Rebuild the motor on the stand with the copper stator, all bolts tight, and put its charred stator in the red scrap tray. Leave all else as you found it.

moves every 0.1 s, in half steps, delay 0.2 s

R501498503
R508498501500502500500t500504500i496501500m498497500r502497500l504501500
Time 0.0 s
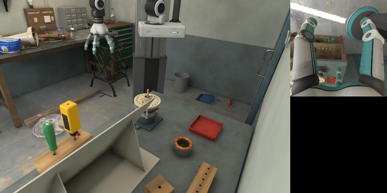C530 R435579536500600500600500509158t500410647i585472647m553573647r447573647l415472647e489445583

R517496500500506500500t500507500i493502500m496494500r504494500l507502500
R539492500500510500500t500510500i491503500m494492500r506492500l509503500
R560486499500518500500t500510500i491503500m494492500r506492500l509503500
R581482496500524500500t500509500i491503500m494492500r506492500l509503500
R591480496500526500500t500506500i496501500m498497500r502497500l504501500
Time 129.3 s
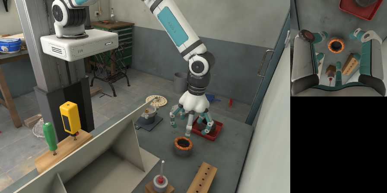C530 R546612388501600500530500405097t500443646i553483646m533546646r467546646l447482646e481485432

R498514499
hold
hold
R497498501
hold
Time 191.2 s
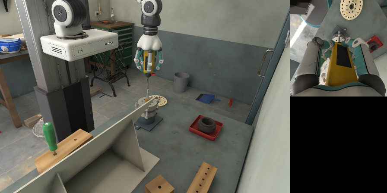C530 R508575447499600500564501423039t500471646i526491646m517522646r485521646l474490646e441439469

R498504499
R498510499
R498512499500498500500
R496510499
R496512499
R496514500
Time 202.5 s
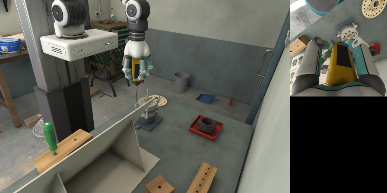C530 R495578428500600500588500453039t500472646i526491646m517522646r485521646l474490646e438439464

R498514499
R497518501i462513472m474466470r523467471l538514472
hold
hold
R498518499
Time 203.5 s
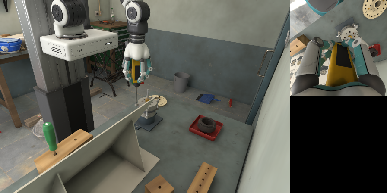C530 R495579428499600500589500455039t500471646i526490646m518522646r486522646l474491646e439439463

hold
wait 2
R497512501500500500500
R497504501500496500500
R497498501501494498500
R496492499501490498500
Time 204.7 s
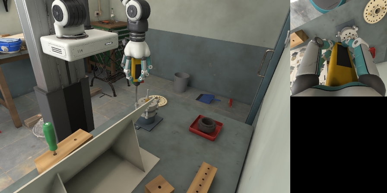C530 R495577428500600500595500468039t500472646i526491646m517522646r485521646l474490646e437439465

R486456491500502500500r525468470l537516471
R468454471500512500500
R447464452500520500500
R432480436500526500500
R422490428500530500500
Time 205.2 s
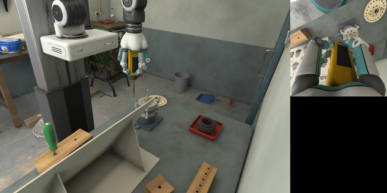C530 R489568423500600500593500463039t500472646i526491646m517522646r485521646l474490646e429436468

R419498425500530500500
R419504425499530502500i461511471m476465469
R419510425499532502500
R420512423497532501500
R419518425497530501500
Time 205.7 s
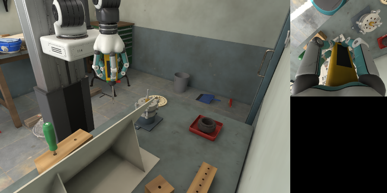C530 R468568403500600501579500439039t500472646i526491646m517522646r485521646l474490646e425436464

R421522427499530502500
R422528428499530502500
R426534429499528502500
R437542440497524501500
R450548456497518501500
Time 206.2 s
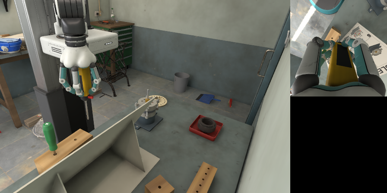C530 R448575384500600501559500419039t500472646i526491646m517522646r485521646l474490646e425440451

R472542477499510502500
R490532492
R497516501
R499504502
R499498502498500499500
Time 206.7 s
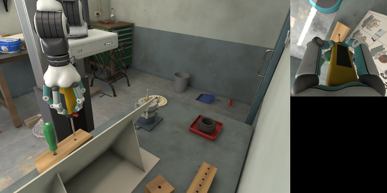C530 R441585377499600501552501415039t500472646i526491646m517522646r485521646l474490646e425444440

hold
hold
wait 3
R501496503l537517471
hold
R499496504
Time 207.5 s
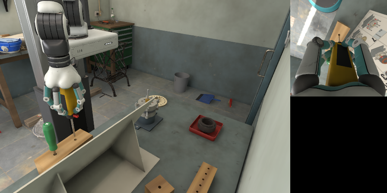C530 R441585377500600500552500415039t500472646i526491646m517522646r485521646l474490646e425444440

hold
hold
R498506499500502500500
R498516499
R497526501
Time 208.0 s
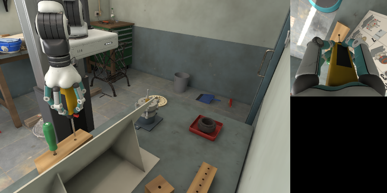C530 R441586378500600500551500414039t500472646i526491646m518522646r485521646l474491646e425444440

R497534501
R497546501
R499554502
R499550502
R499538502
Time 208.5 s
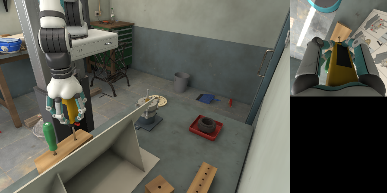C530 R441597377499600500551500414039t500472646i526491646m518522646r485521646l474491646e428449431

R497526501
R497516501
R499506502
hold
hold
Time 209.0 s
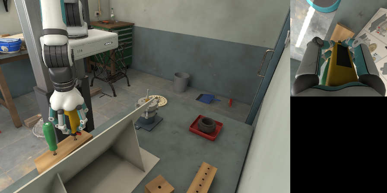C530 R441605377499600500551500414039t500472646i526491646m518522646r485521646l474491646e429453426

Rt500530482i462510473m476466471r524469472l536517473
Rt500529483i464510475m477467473r524470474l534516474
Rt500522489i472507483m482474482r518477483l527512483
Rt500508497i489503496m493490496r507491496l510505496
Rt500499500i499500500m499500500r500499500l500500501
Ri500500499m500500499r499500500l500500499
R499496504t500502499i498501499m499499499r501499499l501501499
R497494501t500502499i498501499r501499499
R497492501t500500499i500500499m500500499r500500499l500500499
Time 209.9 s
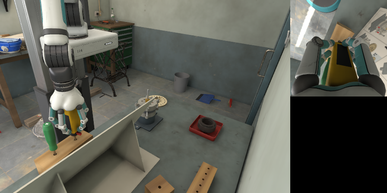C530 R441604377499600500551500414044t500469647i528490646m519524647r484523647l472490647e429453426

R499488502t500496499i503498499m502503499r498504499l496499499
R499488502t500491499i508497499m505507499r494508499l491498499
R499488502t500488500i512497500m506510500r491511500l488497500
R497490501t500492501i509498501r493508501l491498501
Rt500497501m502504501
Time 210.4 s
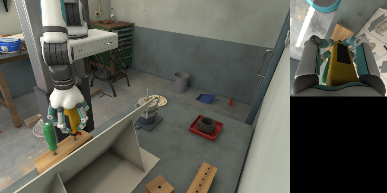C530 R441603377500600500551500414055t500463646i533488646m522528646r480528646l467488646e428452428

Rm500501500r499501500
R499498502
hold
R499496502
R499486502
R499470502
R499442502
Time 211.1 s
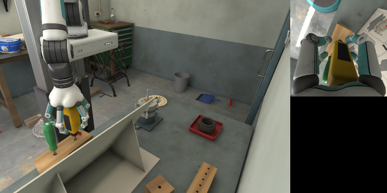C530 R441601378500600500551500414068t500458647i540487647m525534647r475534646l460487647e428451429

R499418502
R497404501
R499404504t500503500i498501500m499499500r501499500l502501500
R508422514t500506500i495502500m497496500r503496500l505502500
R518446526500502500500t500509500i492503500m495493500r505493500l508503500
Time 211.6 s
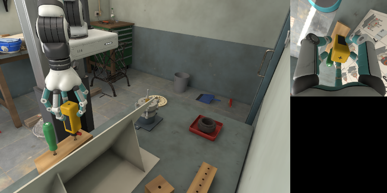C530 R441582377500600500551500414068t500458647i540487647m525534647r475534646l460487647e424442444

R538472546502504501500t500507500i490503500m494491500r506492500l510503500
R554488567502504501500t500506500i495501500m497496500r504495500l505502500
R562502579500504500500t500505500i495501500m497496500r503496500l505502500
R563508582500504500500t500504499i496501499m497497499r502497499l504501499
R564514584501504498500t500512495i483506493m489485493r510486493l517506493
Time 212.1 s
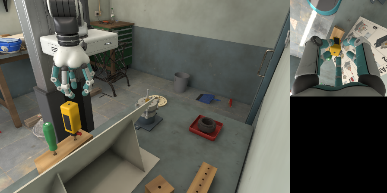C530 R450572389499600500549500413048t500469647i531490647m519526647r481526646l470490647e424438458

R565518582501506498500t500501500i498501500m499498500r501498500l502500500
R565522582t500505498i493502497m496494497r504494497l507502497
R565526582501504498500t500495502i507498503m504506503r496505503l493498503
R563528582501506496500
R563528582
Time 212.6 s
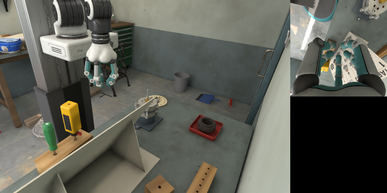C530 R468577411499600499545500411030t500476645i521493644m513518644r486518644l479493644e428437463

R563530582503504499500t500498501m502502501
R563532582503506499500
R564532580
R562534579501504498500
R563536577501504498500
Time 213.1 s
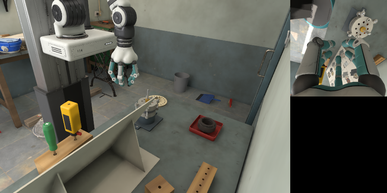C530 R486585433499600499541500409041t500471647i527491646m517523646r483523646l473492646e439439464

R563536577503506497500
R562538579503506497500
R560542578501504498500
R561544576501504498500
R560546574
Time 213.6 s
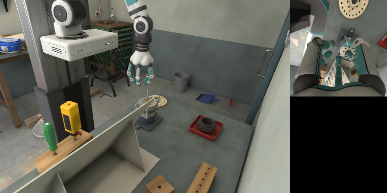C530 R503595454499600499537500407041t500471647i527491646m517523646r483523646l473492646e456445468

R559550571501504498500
R555554570501504498500
R548560561503504497500
R536562546503504497500
R521552525
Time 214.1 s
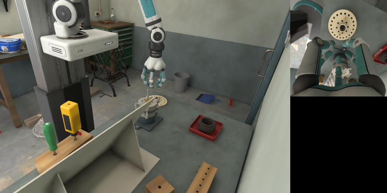C530 R519609474499600499534499406041t500471647i527491646m517523646r483523646l473492646e474457477

R505536508
R497516501
hold
hold
hold
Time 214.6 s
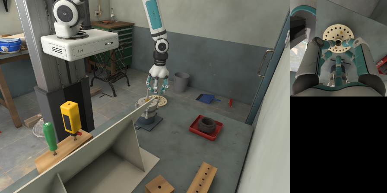C530 R523619479500600500533500405041t500471647i527491646m517523646r483523646l473492646e481463478

hold
hold
hold
R496498499
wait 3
R497506497
R497518497500498500500
R496534499
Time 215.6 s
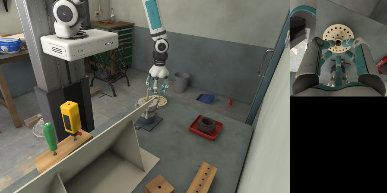C530 R523619478500600500533500405041t500471647i527491646m517523646r483523646l473492646e481464478

R496544500
R496542500
R496534499t500502500i499500500m499499500l501500500
R496524499t500503499i497501499m498497499r502498499l503501499
R498516499t500510496i487504495m492489495r508490495l513504495
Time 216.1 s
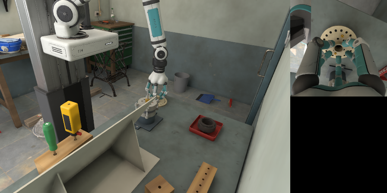C530 R523630478500600500533500406040t500472647i527491646m517523646r483523646l473492646e487471478

R498508499t500501500i499500500m500499500r501499500l501500500
Rt500505499i494502498m496495498r503495498l506502498
Rt500496502i504499502m503504502r497504503l496498502
Rt500505498i493503497m495494497r504494498l508502497
Rt500513493i482506490m488484490r511485491l519506490
Rt500521488i472509482m483476482r517477482l528509482
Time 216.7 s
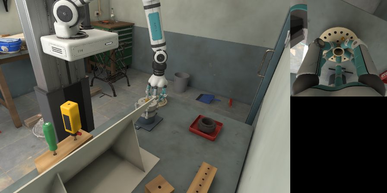C530 R523632478500600500533500406031t500476646i522493645m514519645r486519645l478493645e489473478

Ri474508483
Rt500518489m485479483
Rr515480484
hold
Rl526507483
hold
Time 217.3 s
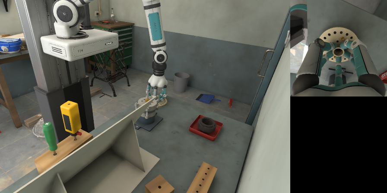C530 R523632478500600500533500406026t500478645i520493644m512517644r488516644l480494645e489474478

R496490499
R496480499
R497460497
R496434494
R495416490i476509483r514480484l527506482
R492406482
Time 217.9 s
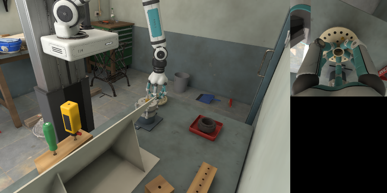C530 R523624478500600500533500406026t500478645i520493644m512517644r488516644l480494645e484467478

R490404470
R486406463
R482412452
R481418444
R479428432
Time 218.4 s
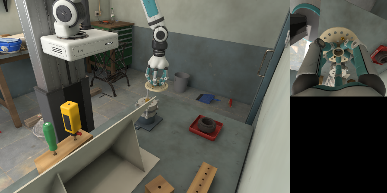C530 R520600469500600500533500406026t500478645i520493644m512517644r488516644l480494645e466450474

R475438424
R472450417
R470464410
R471480408
R471498412t500518490i476509484m486478484
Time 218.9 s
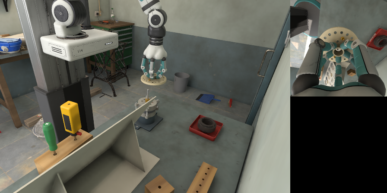C530 R513585449500600501533500406026t500478645i520493644m512517644r488516644l480494645e451443467

R476518429
R485538456
R491554479
R496568494
R496564499
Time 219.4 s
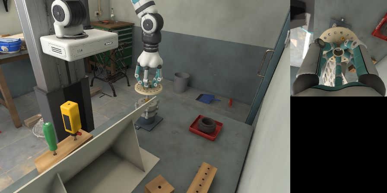C530 R509591433500600501533501406026t500478645i520494644m512517644r488516644l480493645e455446459

R496544500
R496522500
hold
R498500499
R498498499
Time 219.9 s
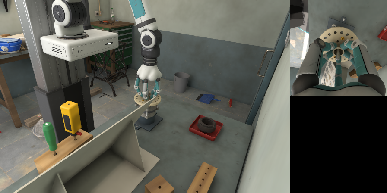C530 R508602433500600500533500406026t500478645i520494644m512517644r488516644l480493645e462451455

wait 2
R498500499499502502500
R498502499
R498504499501500503500
R496504499
R496504499
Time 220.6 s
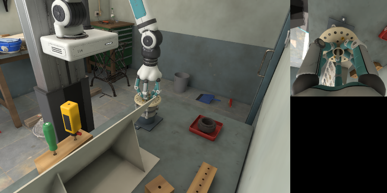C530 R509603433499600500533500405026t500478645i520494644m512517644r488516644l480493645e463452455

R496504499
hold
hold
Rm487478484r515481485l527506481
hold
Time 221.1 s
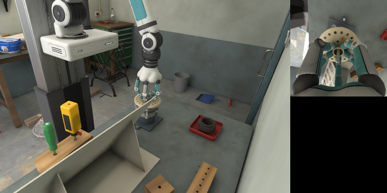C530 R508604433498600500533501406026t500478645i520494644m512517644r488516644l480493645e464453454

R497498501
R497500501
R497504501
hold
hold
hold
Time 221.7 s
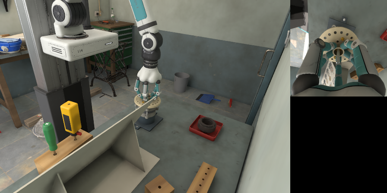C530 R508605433498600500533501406026t500478645i520493644m513516644r488516644l480493644e464453454

Rt500520488i472510481m483476480r517478482l531507478
R496498499t500516491i478508486m487480485r514482486l525506484
Rt500506497i492503496m495493496r505494496l509502496
Rt500499500i500501500m501500500r499500500l499500500
R498498499i501500500r499500500
Rt500499500m501500500r499500500
Rr500500499l500500499
Rt500498500i502500500m501501500r499502500l499499500
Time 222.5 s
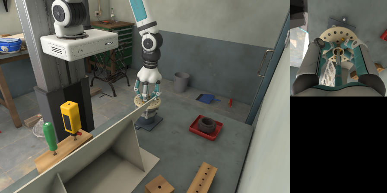C530 R508605433498600500533501406031t500475645i522493645m514518645r486518644l477493645e464453454

Rm501502499r499502499
Rl499499500
Rm500501500
hold
Rt500499500i501499500m501501501r499501501l499500500
Rt500498501i503499501m502503501r498503502l497499501
Rt500497501i504499501m502503501l497499501
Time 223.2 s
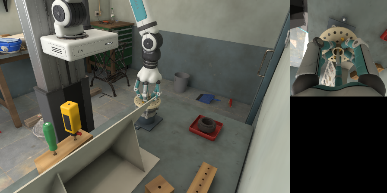C530 R509605433498600500533501406035t500474645i524493645m515520645r485520644l476492645e464453454

Rm502503502r498503502l497499502
R496496499i502499501
R496484499t500499501l498500501
R497468501i501499501m500501500l499500500
R497442501t500499500
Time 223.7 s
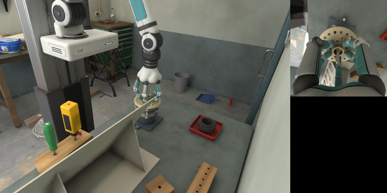C530 R508604433498600500533501406042t500471646i528491646m517524647r483523646l472491647e463453455

R496422499t500498500i502500500m501501500r499502500l499499500
R488418491t500495500i505499500m503504500r497505500l495498500
R477428483500498500500t500492500i508498500m505507500r495507500l492497500
R458438465500496500500t500492500i508497500m505507500r495507500l491497500
R440446450500494500500l494498500
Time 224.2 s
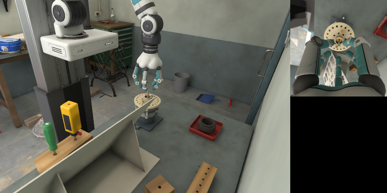C530 R506585431499600500533501406052t500466647i532490647m520527647r480527646l468489647e450444460

R426454440500494500500m502503500
R421460436500494500500
R420466434500494500500
R418470433500492500500
R417472432499492502500
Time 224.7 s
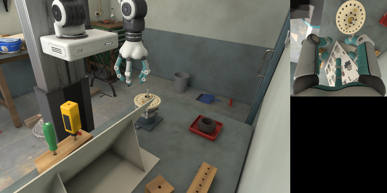C530 R488573416500600500539500408063t500460647i538488647m523532647r477532646l462488647e434438462

R417476432499492502500
R417480430497494501500
R417482430497494501500
R417486430499492502500
R417490430499492502500
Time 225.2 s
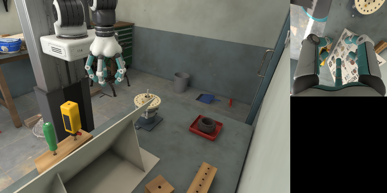C530 R466567398500600500545500411063t500460647i538488647m523532647r477532646l462487647e426437462

R417498430497492501500
R418506433497494501500
R432516442500494500500
R450528458
R472534477497498501500
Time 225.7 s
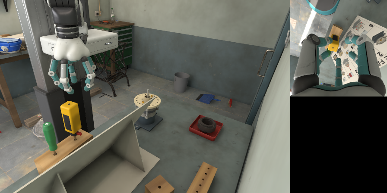C530 R445568381501600501551500414063t500460647i538488647m523532647r477532647l462487647e423438454

R490530492
R498516499
hold
R499500502
hold
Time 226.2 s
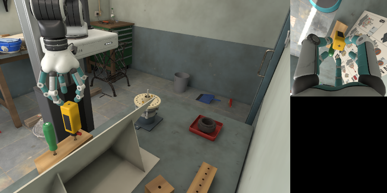C530 R442574377500600500551500414063t500460647i538488647m523532647r477532647l462487647e423440448

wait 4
R499500502
hold
hold
hold
R502512501502500501500
R503528499
R503552497502500501500
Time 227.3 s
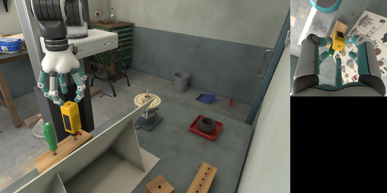C530 R442575378500600500551500414063t500460647i538488647m523532647r477532647l462487647e424441447

R501572498
R499584502
R499586504
R499576504
R497558501t500502500i499501500m499498500r501499500l502501500
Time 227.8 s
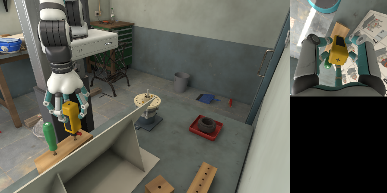C530 R442594377499600501551501414063t500460647i538488647m523532647r477532646l462487647e428448433

R497538501t500504499i495502499m497496499r503496499l505502499
R499524502t500501500i499500500m499499500r501499500l501501500
R499512502
Rl499500500
hold
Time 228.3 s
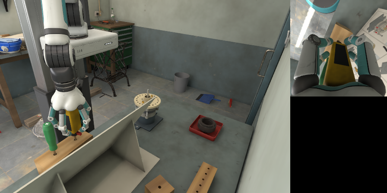C530 R442605377500600501551501414059t500462647i536488646m522530646r478530646l464489646e430453425

Rt500504500i497501500m498497500r502497500l503501500
Rt500507500i494502500m496494500r504495500l507502500
Rt500510500i491503500m494492500r506492500l510503500
Rt500500499i489504500m494491500r506491500l500499500
Rt500506497i494502497m496494497r504495497l508502496
Rt500519492i481506489m488483489r512483489l525507488
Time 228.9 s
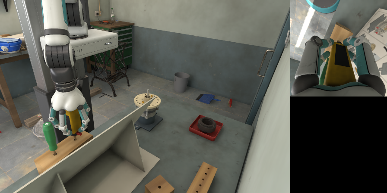C530 R442604377499600501551501414046t500466648i528491647m517524647r483524647l467490647e430453426

Rt500530485i469510478m481474478r520473478l538512477
Rt500532482i466511475m479471475r522470474l540513473
Ri467511476
Rr521471475l536514474
Rt500529483m479471475
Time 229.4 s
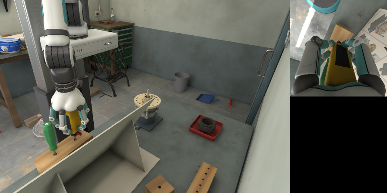C530 R442605377499600501551502414040t500469646i525492644m515521645r484522645l472489645e430454425

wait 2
R502484501
R502466501
R502438501i467510477l536515475
R499414502
R502406507
R505414515
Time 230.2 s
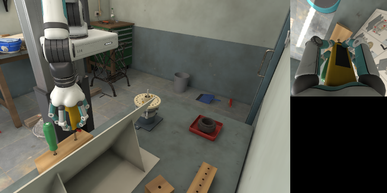C530 R442596377499600501551501414040t500470646i525492644m516521645r484522645l472490645e428448434

R518426537
R531440561
R543450578r521471475l535516474
R551458586
R556464585
